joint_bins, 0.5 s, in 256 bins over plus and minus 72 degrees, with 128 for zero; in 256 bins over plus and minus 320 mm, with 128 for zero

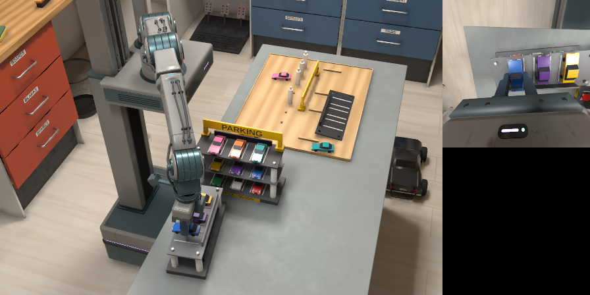R joints 61 64 3 49 -8 68 -63, 386 -610 950, -9 -3 -100, -11 99 -2, 28. Torso joints 589. Base. Camera 800 -1412 2041, -26 69 -67, 95 32 -4

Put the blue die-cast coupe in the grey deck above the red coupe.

128 133 128 124 128 129 128 0 128 128 128 128
